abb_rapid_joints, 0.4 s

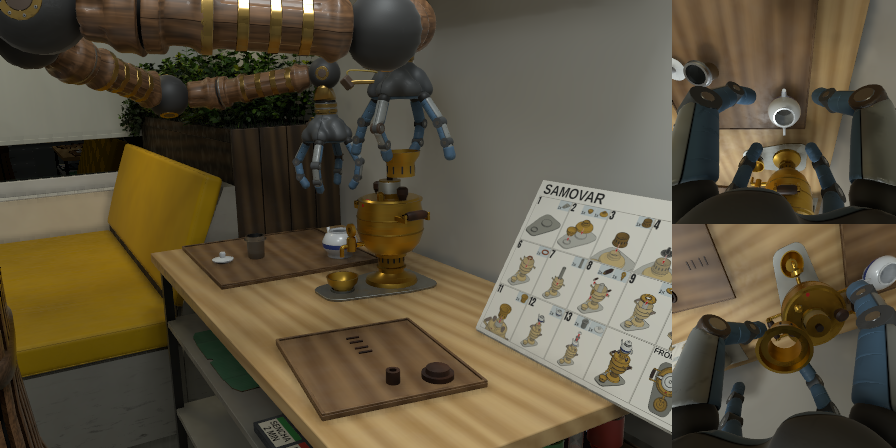R joints 23 83 -78 84 82 -101 36, 753 -49 310, -1 0 -100, 92 40 -1, 75, tips 0 -47 178, 116 0 177, 0 48 178, -115 0 177. L joints 47 73 -80 86 72 -98 -101, 766 320 197, 0 0 -100, 73 68 0, 110, tips 0 65 179, 65 0 179, 0 -65 179, -65 0 179. Torso joints 388. Base. Camera 38 -1150 451, 44 87 -22, 89 -46 -4
T_ROB_R: MoveAbsJ [23.2,83.4,-78.2,84.2,82.1,-101.2,36.0], vmax, fine, tool0;
T_ROB_R: g_MoveTo 74.6;
T_ROB_R: Set_thumb [0.0,-46.7,178.1];
T_ROB_R: Set_index [115.7,0.2,176.9];
T_ROB_R: Set_middle [-0.2,47.6,177.7];
T_ROB_R: Set_ring [-115.3,0.0,176.9];
T_ROB_L: MoveAbsJ [47.1,72.6,-80.1,85.7,71.5,-97.8,-101.3], vmax, fine, tool0;
T_ROB_L: g_MoveTo 110.4;
T_ROB_L: Set_thumb [0.0,65.1,179.0];
T_ROB_L: Set_index [64.9,-0.1,179.1];
T_ROB_L: Set_middle [-0.1,-64.9,178.9];
T_ROB_L: Set_ring [-64.6,0.0,178.7];
Set_torso [388.5];
Set_base [0.0,0.0,0.0];

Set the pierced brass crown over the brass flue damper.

T_ROB_R: MoveAbsJ [15.7,84.9,-78.0,77.1,82.0,-100.4,36.5], vmax, fine, tool0;
T_ROB_R: g_MoveTo 60.2;
T_ROB_R: Set_thumb [0.0,-32.3,173.1];
T_ROB_R: Set_index [116.3,0.2,176.4];
T_ROB_R: Set_middle [0.2,26.9,171.0];
T_ROB_R: Set_ring [-116.0,0.0,176.8];
T_ROB_L: MoveAbsJ [47.0,72.7,-80.0,85.8,71.6,-97.9,-101.2], vmax, fine, tool0;
T_ROB_L: g_MoveTo 110.8;
T_ROB_L: Set_thumb [0.0,64.9,179.0];
T_ROB_L: Set_index [65.3,0.0,179.1];
T_ROB_L: Set_middle [-0.1,-64.9,179.0];
T_ROB_L: Set_ring [-65.0,0.1,178.7];
Set_torso [387.0];
Set_base [0.0,0.1,0.0];
